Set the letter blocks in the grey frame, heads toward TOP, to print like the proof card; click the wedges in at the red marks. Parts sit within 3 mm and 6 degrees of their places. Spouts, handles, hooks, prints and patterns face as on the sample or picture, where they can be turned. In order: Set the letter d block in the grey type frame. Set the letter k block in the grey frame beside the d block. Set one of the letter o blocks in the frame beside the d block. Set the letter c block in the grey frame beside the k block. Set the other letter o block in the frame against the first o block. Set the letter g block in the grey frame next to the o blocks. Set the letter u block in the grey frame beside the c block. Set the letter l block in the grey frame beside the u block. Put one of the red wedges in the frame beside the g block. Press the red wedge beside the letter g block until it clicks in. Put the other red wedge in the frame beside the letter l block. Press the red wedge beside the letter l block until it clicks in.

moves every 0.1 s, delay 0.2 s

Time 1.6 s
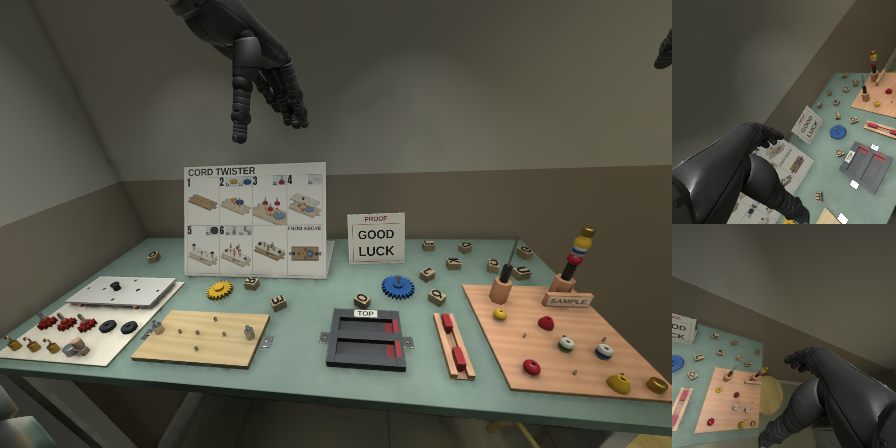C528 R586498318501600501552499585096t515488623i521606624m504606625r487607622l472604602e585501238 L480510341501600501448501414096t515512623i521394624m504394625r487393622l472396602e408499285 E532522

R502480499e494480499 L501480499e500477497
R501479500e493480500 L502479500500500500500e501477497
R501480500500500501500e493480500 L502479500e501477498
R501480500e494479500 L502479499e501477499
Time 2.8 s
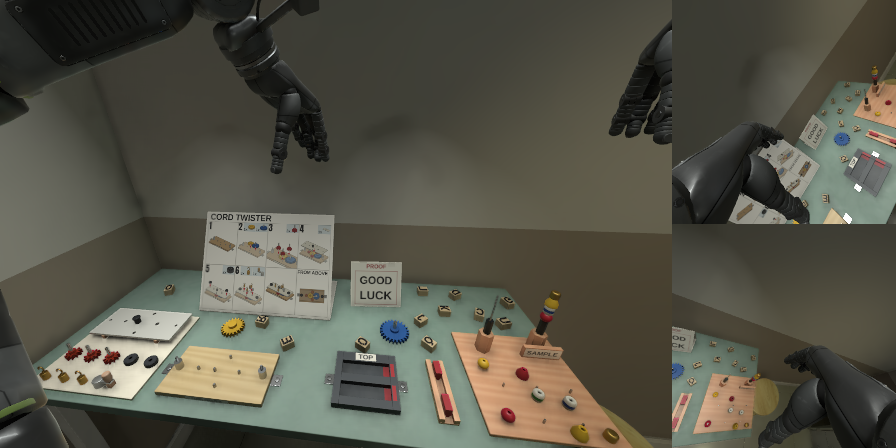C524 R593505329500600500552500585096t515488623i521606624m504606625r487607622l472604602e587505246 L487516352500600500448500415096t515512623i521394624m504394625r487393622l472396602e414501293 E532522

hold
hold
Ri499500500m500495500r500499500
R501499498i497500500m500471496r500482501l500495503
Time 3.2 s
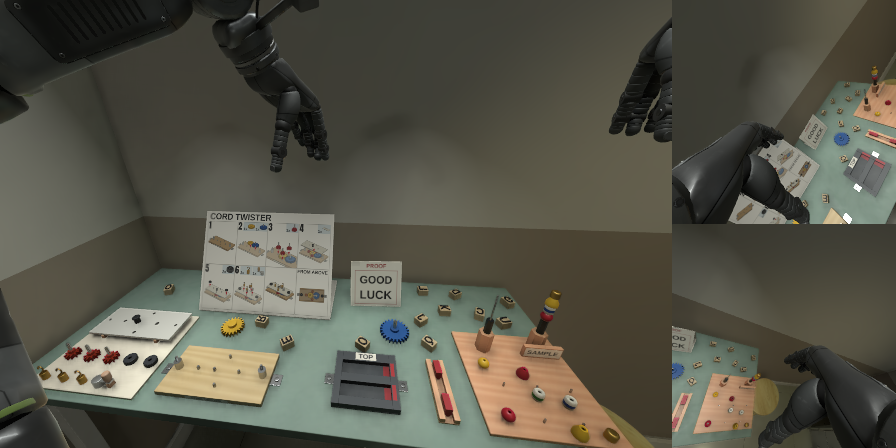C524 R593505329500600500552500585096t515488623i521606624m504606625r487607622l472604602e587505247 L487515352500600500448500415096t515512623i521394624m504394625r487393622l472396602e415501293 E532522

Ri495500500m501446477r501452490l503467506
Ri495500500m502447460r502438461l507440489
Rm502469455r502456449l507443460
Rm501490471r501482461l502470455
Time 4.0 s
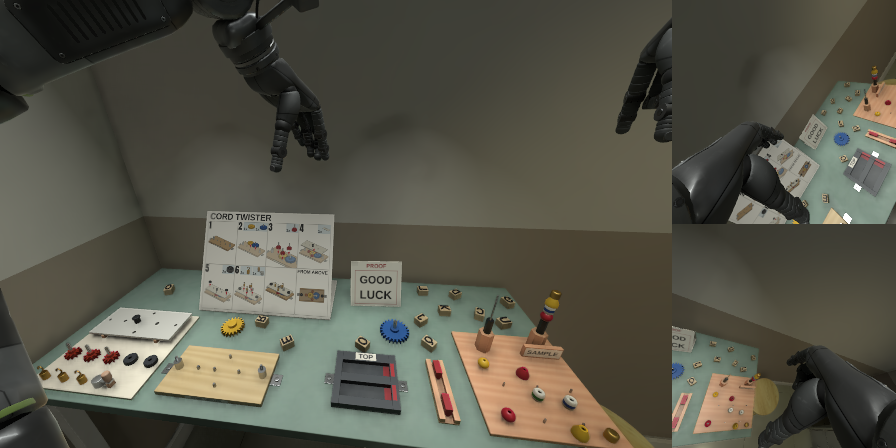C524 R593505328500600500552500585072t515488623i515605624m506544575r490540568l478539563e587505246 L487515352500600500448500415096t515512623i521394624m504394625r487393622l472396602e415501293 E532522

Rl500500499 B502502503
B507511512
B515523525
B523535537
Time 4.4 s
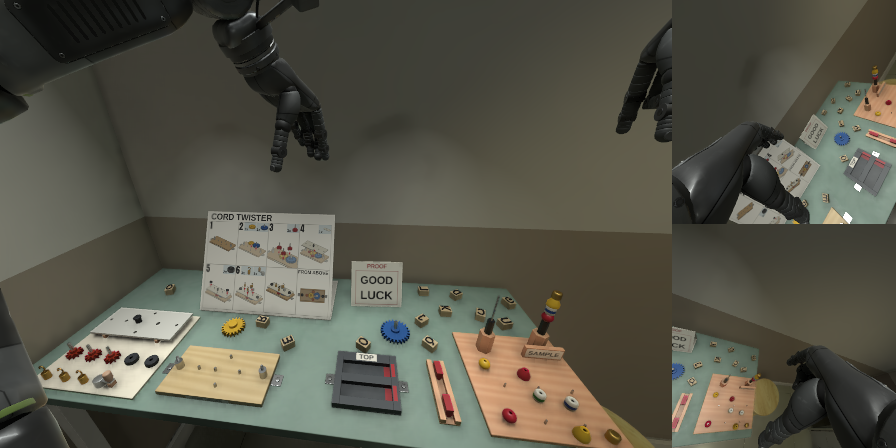C523 R593504328500600501552500585072t515488623i515605624m506544575r490540566l479539560e586505248 L487515352500600500448500415096t515512623i521394624m504394625r487393622l472396602e413501295 E532522

B528544546
B530549552
B530549552
B528545548
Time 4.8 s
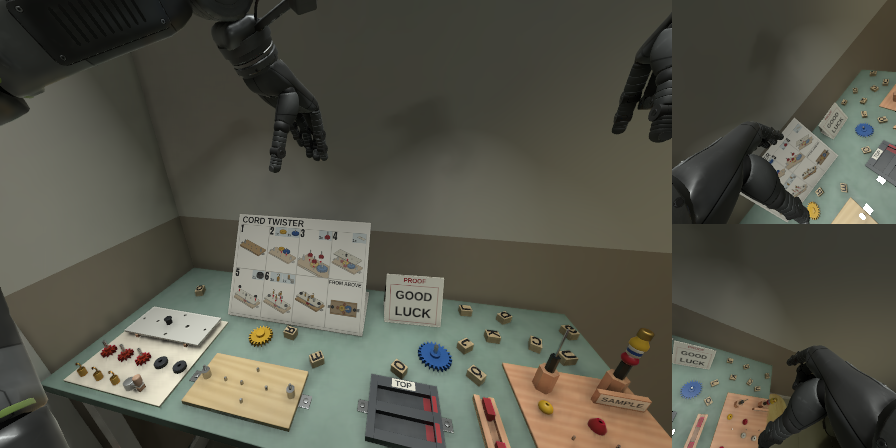C524 R592505329500600500552500585072t515488623i515605624m506544575r490540566l478539560e585505247 L487516352500600500448500415096t515512623i521394624m504394625r487393622l472396602e413501293 E532522

B523537540
L502496492 B516525528
B508513514
hold
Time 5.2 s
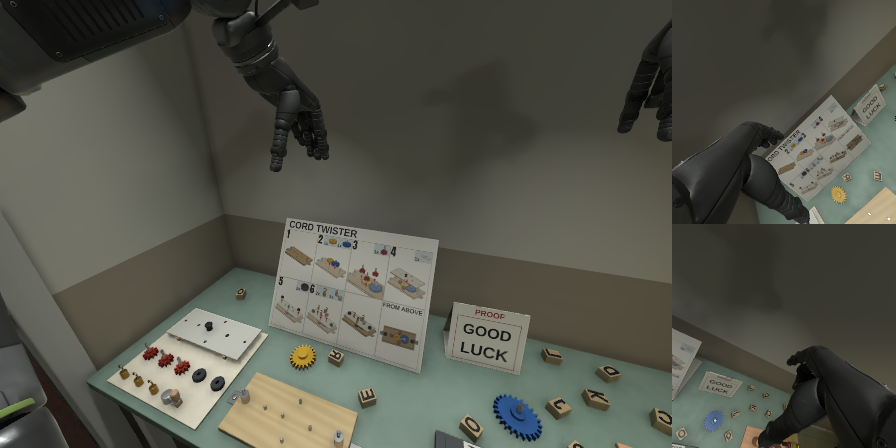C524 R593504327500600500552500585072t515488623i515605624m506544575r490540566l478539560e589505243 L488516351501600500448500415096t515512623i521394624m504394625r487393622l472396602e416500290 E532522

hold
hold
hold
hold
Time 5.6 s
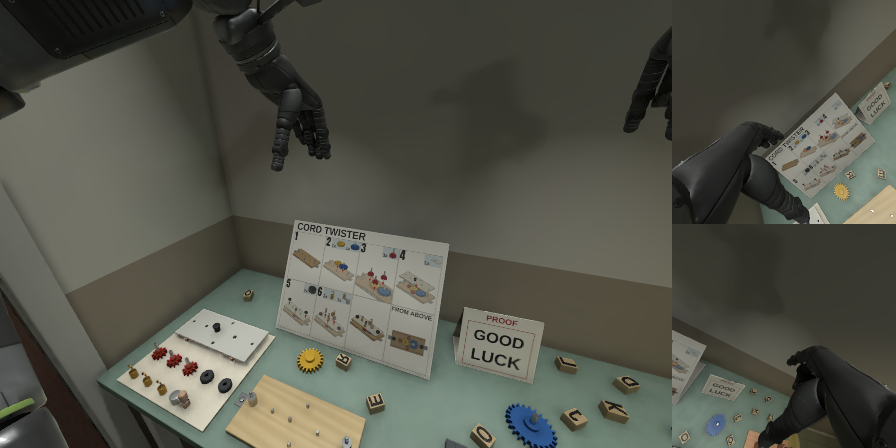C523 R594504328500600501552500585072t515488623i515605624m506544575r490540566l478539560e587505247 L488515351500600501448501415096t515512623i521394624m504394625r487393622l472396602e414500294 E532522

hold
hold
hold
hold
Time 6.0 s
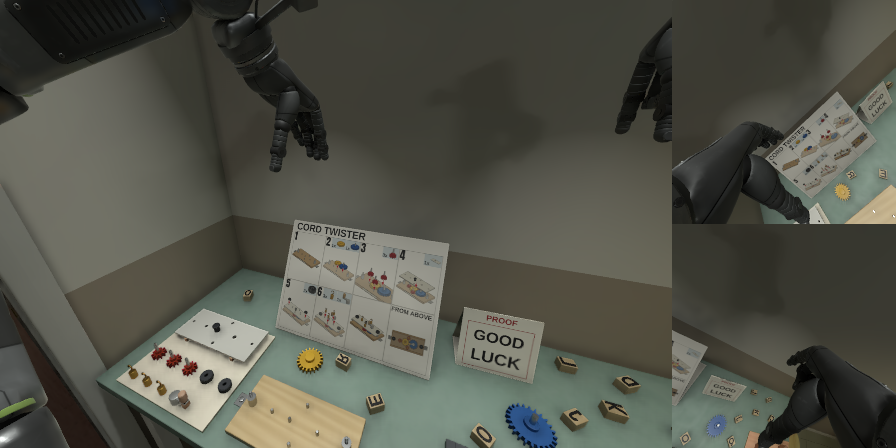C524 R593505328500600500552500585072t515488623i515605624m506544575r490540566l478539560e587505246 L487516352501600500448500415096t515512623i521394624m504394625r487393622l472396602e415501293 E532522

hold
hold
hold
hold
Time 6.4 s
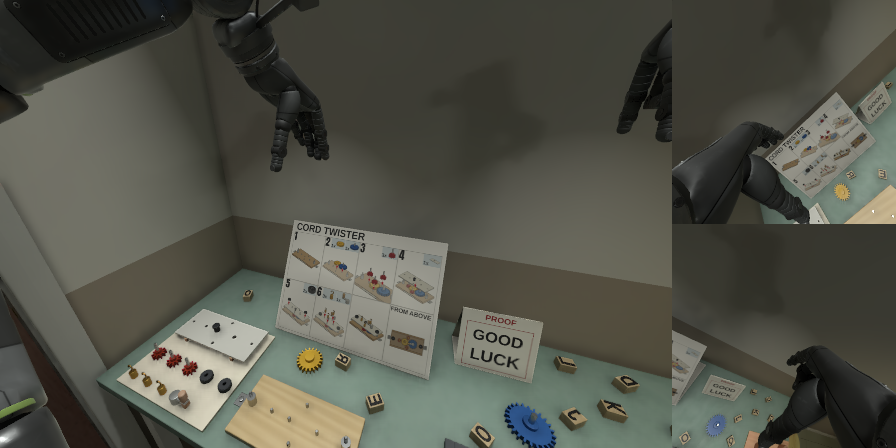C524 R593505328500600500552500585072t515488623i515605624m506544575r490540566l478539560e587505247 L487515352500600500448500415096t515512623i521394624m504394625r487393622l472396602e414501293 E532522

hold
E498502
E482518
E454546
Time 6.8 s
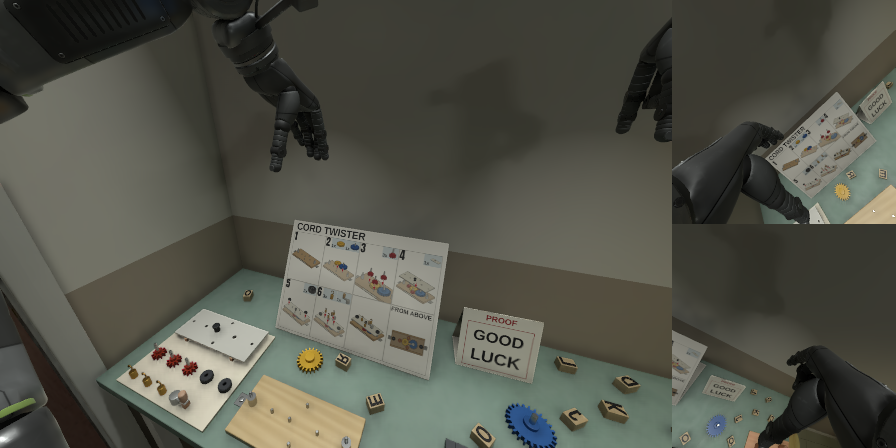C524 R593505329500600500552500585072t515488623i515605624m506544575r490540566l478539560e587505247 L487515352500600500448500414096t515512623i521394624m504394625r487393622l472396602e414501293 E532522

E428572
E417583
E430570
hold
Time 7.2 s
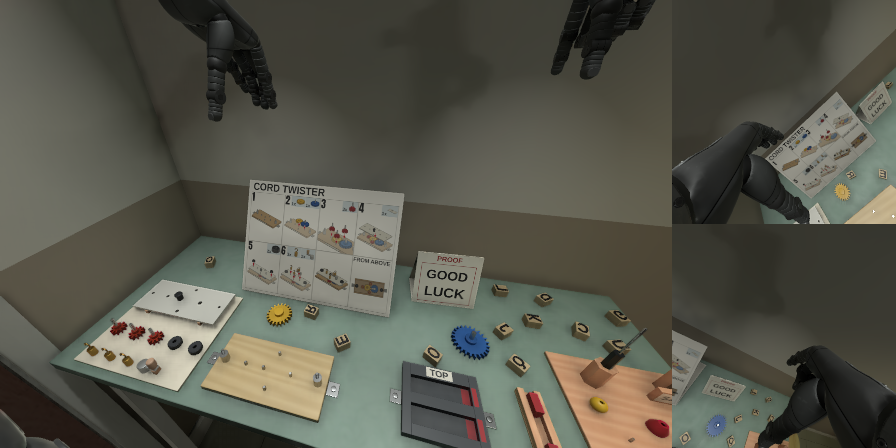C538 R565499349500600500530500596072t515488623i515605624m506544575r490540566l478539560e579499268 L457509346500600500471500404096t515512623i521394624m504394625r487393622l472396602e401495271 E517536

hold
hold
hold
hold
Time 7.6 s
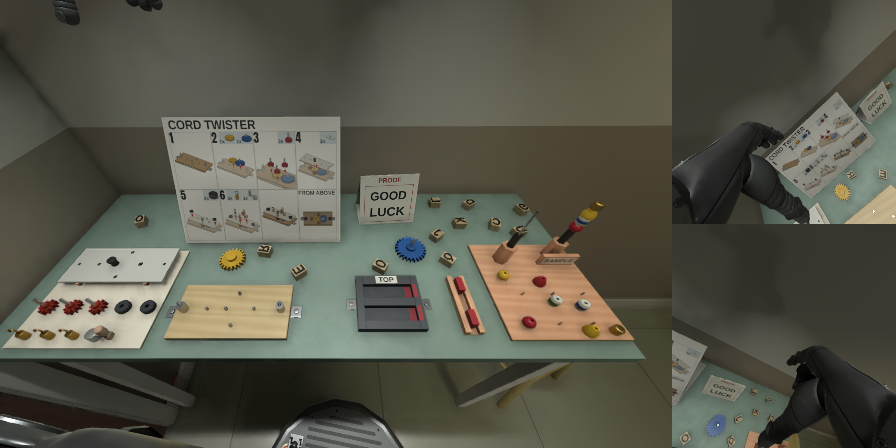C547 R547495359500600500515500599072t515488623i515605624m506544575r490540566l478539560e572496281 L440506340500600500485500401096t515512623i521394624m504394625r487393622l472396602e395491258 E509545

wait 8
R507513502500503500500t500502501i500494502
R514527506500506501500t500507502i500487502
R522540511500508502500t500512501i500484501
R525547513501509502500t500513501i500488500
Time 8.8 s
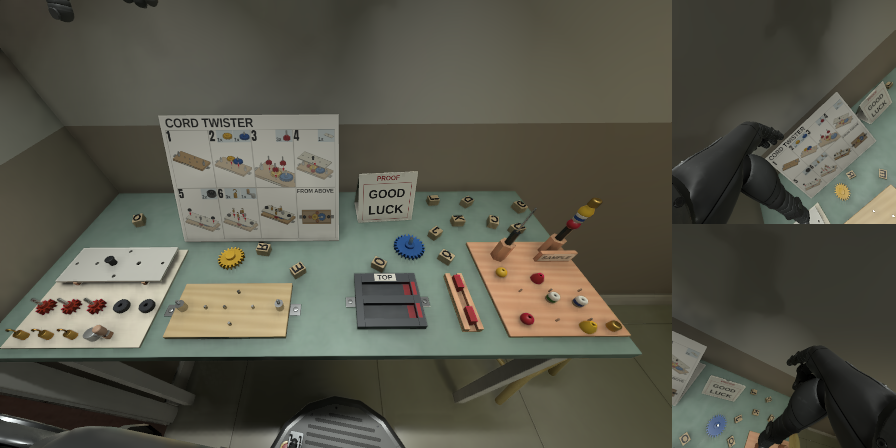C547 R548499360500600500518500598070t515489623i515602625m506544575r490540566l478539560e578499282 L439506340501600500485500401096t515512623i521394624m504394625r487393622l472396602e395491258 E509545

R525550513501510501500i500491500
R524550512500511501500i500489500
R523551512500511502500t500504499i500489500
R523550513501510502500t500508499i500490499
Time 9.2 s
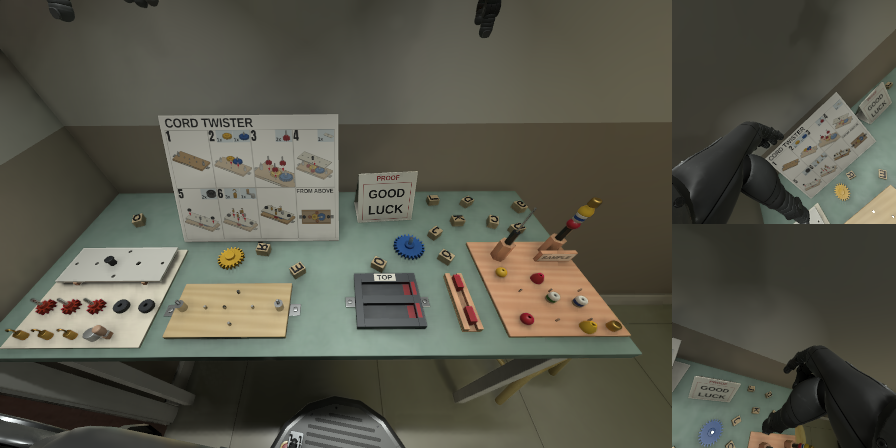C547 R557520366498600501532500595047t515503625i515586626m506544575r490540566l478539560e591509284 L439506340500600500485500401096t515512623i521394624m504394625r487393622l472396602e395491257 E509545

R524550513501510501500t500509500i500495500
R525550512500510501500t500510500i500497500
R525550512500510501500t500501500i499500500
R524549513501511501500t500509499i501488498m500500498r500500499l500500498
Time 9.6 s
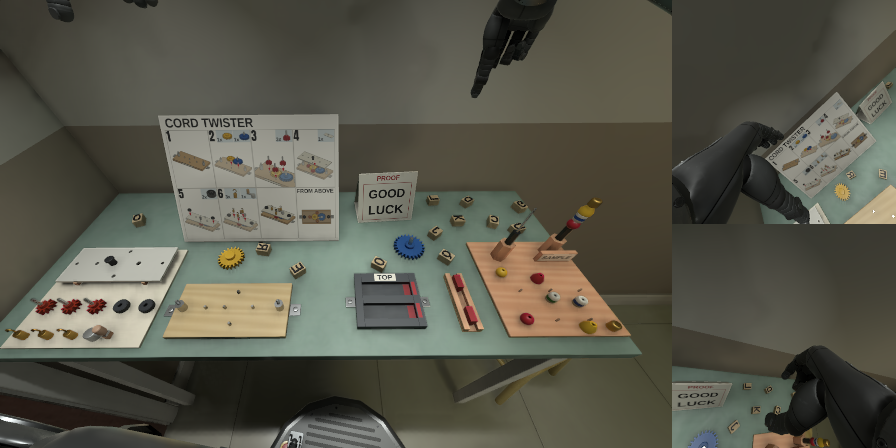C547 R567542372496600502546500589033t515511625i515575625m506544575r490540566l478539560e600519285 L439506340500600500485500401096t515512623i521394624m504394625r487393622l472396602e395491258 E509545

R524549513501511501500t500501500i500499500m501500500r500501500l500500499
R525550513501511501500t500505500r500500501
R525549513502511501500m500500501r500500501
R526549514502511501500t500503500
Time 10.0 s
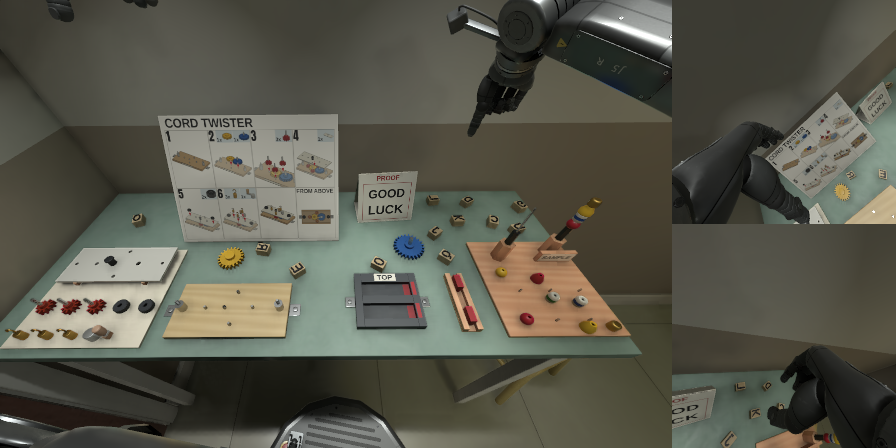C547 R578564378495600503560500580025t515517624i516570625m506544574r490540566l478539559e603529287 L439506340500600500485500401096t515512623i521394624m504394625r487393622l472396602e395491257 E509545

R526547514502511501500
R527548514501512502500
R526547514501512501500
R525549513502511501500
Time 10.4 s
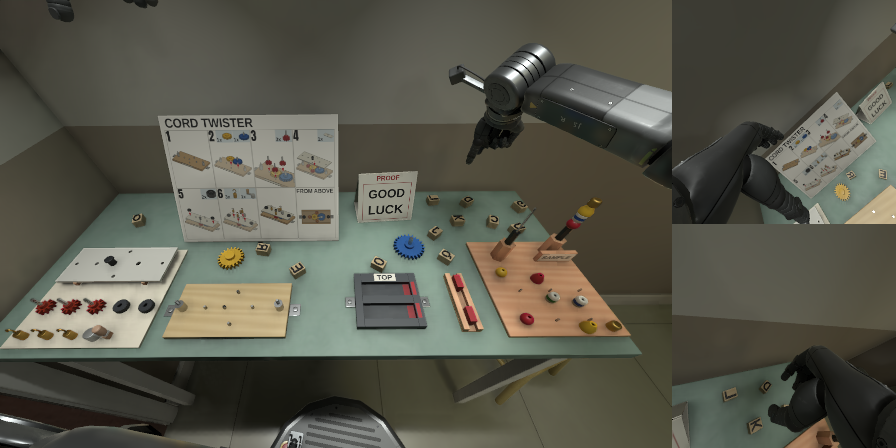C547 R589585384494600506572500569024t515519625i515573625m506544574r490540566l478539559e603540290 L439506340500600500485500401096t515512623i521394624m504394625r487393622l472396602e395491257 E509545

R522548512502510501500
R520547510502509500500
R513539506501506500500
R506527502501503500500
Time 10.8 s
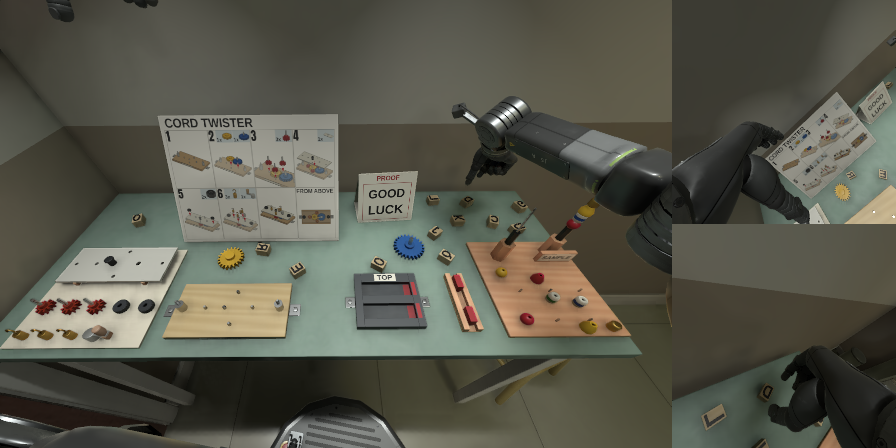C547 R599607390493599509583501556024t515519625i515573625m506544574r490540566l478539559e597552294 L439506340500600500485500401096t515512623i521394624m504394625r487393622l472396602e395491257 E509545

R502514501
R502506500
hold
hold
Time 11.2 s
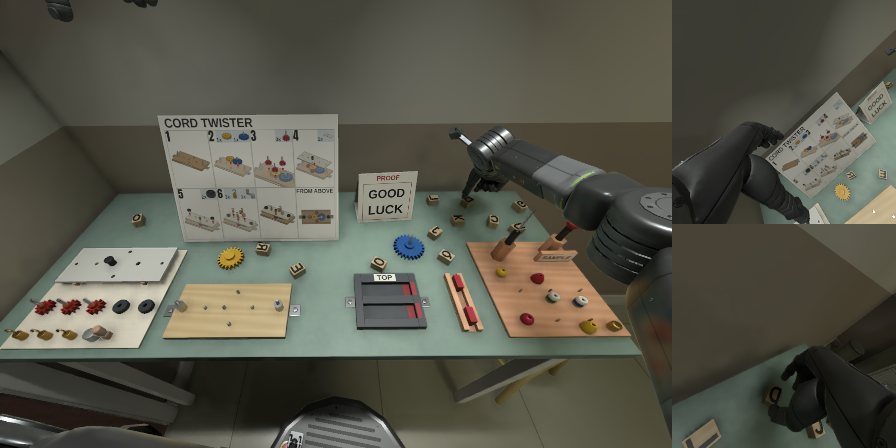C547 R602618392493599510585500553024t515519625i515573625m506544574r490540566l478539559e595557296 L439506340500600500485500401096t515512623i521394624m504394625r487393622l472396602e395491257 E509545

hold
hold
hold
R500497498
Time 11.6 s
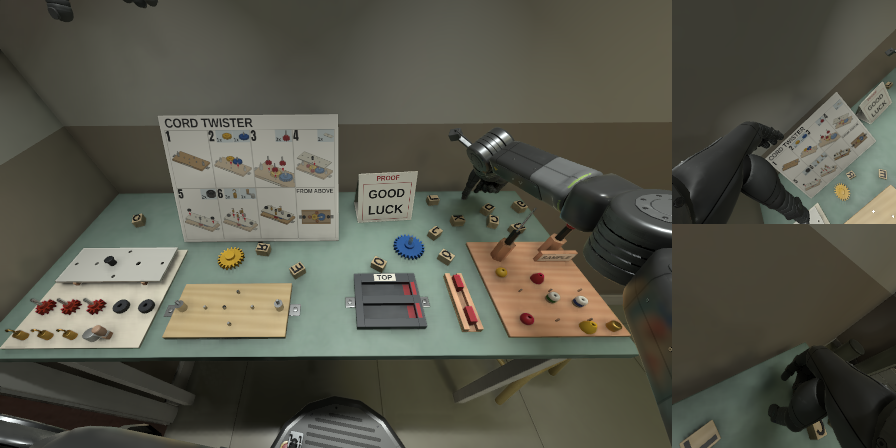C547 R602618392494599510585500553024t515519625i515573625m506544574r490540566l478539559e595557296 L439506340500600500485500401096t515512623i521394624m504394625r487393622l472396602e395491257 E509545

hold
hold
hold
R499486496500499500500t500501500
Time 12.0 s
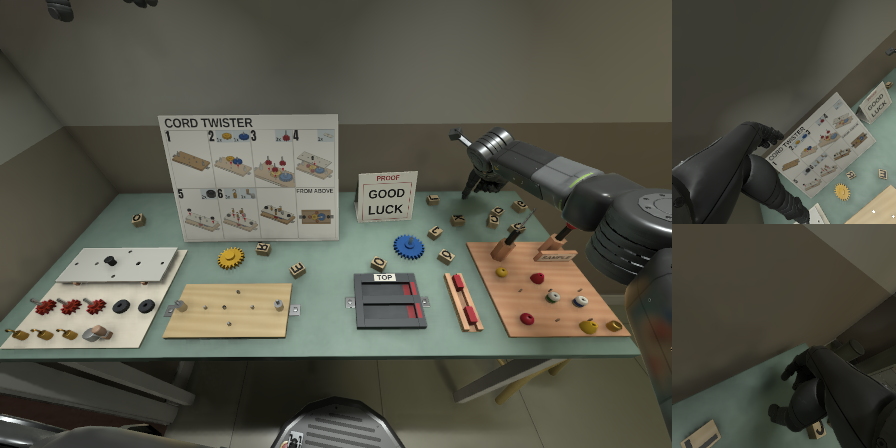C547 R602617392494599510585500553024t515519625i515573625m506544574r490540566l478539559e595556296 L439506340500600500485500401096t515512623i521394624m504394625r487393622l472396602e395491257 E509545

R498472492499497500500
R496463481499492500500
R493462469498485500500
R491466460497480499500
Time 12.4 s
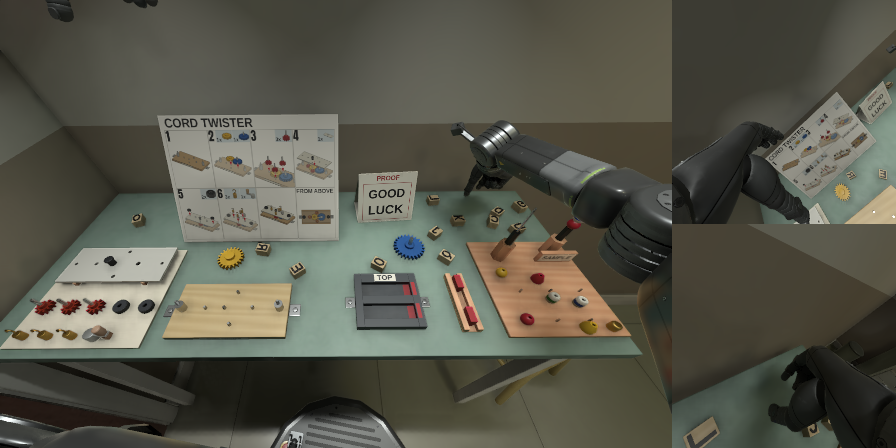C547 R601610389493599509583500556024t515520625i515573625m506544574r490540566l478539559e602550292 L439506340500600500485500401096t515512623i521394624m504394625r487393622l472396602e395491257 E509545

R489473455497477499500
R487478452497476499500
R485481451496475499500
R481485450497475498500e526491463
